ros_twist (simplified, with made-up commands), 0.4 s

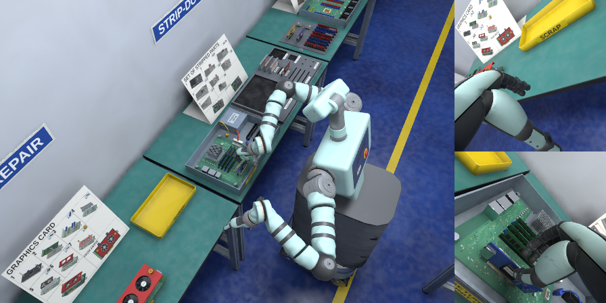R 463 163 88, 1 0 -100, 100 -3 1, 19, tips 13 24 105, 18 55 105, 4 55 106. L 318 489 113, 0 0 -100, -87 -50 0, 81, tips 13 10 103, 18 -89 104, 3 -90 105. Base. Camera -15 1029 1511, 32 -50 -80, -88 -47 -6

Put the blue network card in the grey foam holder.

right_twist: {linear: {x: 0.000, y: -0.003, z: 0.001}, angular: {x: 0.00, y: 0.00, z: 0.00}}
right_gripper: {position: 0.019}
right_thumb: {thumb_x: 0.000, thumb_y: 0.000, thumb_z: 0.000}
right_index: {index_x: 0.000, index_y: 0.000, index_z: 0.000}
right_middle: {middle_x: 0.000, middle_y: 0.000, middle_z: 0.000}
left_twist: {linear: {x: 0.000, y: 0.000, z: 0.000}, angular: {x: 0.00, y: 0.00, z: 0.00}}
left_gripper: {position: 0.081}
left_thumb: {thumb_x: 0.000, thumb_y: 0.000, thumb_z: 0.000}
left_index: {index_x: 0.000, index_y: 0.000, index_z: 0.000}
left_middle: {middle_x: 0.000, middle_y: 0.000, middle_z: 0.000}
cmd_vel: {linear: {x: 0.000, y: 0.000}, angular: {z: 0.000}}
